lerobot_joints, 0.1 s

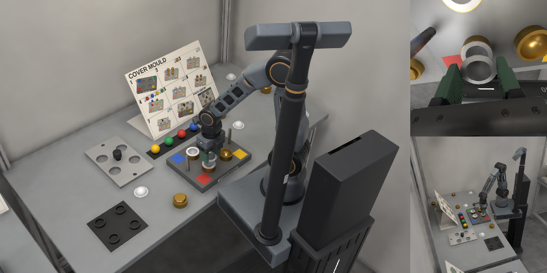R joints -29 4 140 2 36 17, 308 141 980, 0 2 -100, 18 -98 -2, 49. Torso joints 544. Base. Camera -555 730 1967, 63 -42 -65, -54 -84 1
{"j1.pos": -29.0, "j2.pos": 3.5, "j3.pos": 140.3, "j4.pos": 1.6, "j5.pos": 35.7, "j6.pos": 17.4, "grip.pos": 53, "t1.pos": 544.0, "forward.pos": 0.0, "left.pos": 0.0, "turn_left.pos": 0.0}

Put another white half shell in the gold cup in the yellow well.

{"j1.pos": -18.6, "j2.pos": 1.7, "j3.pos": 142.3, "j4.pos": 0.8, "j5.pos": 35.8, "j6.pos": 7.6, "grip.pos": 48, "t1.pos": 544.0, "forward.pos": -0.1, "left.pos": 0.0, "turn_left.pos": 0.0}
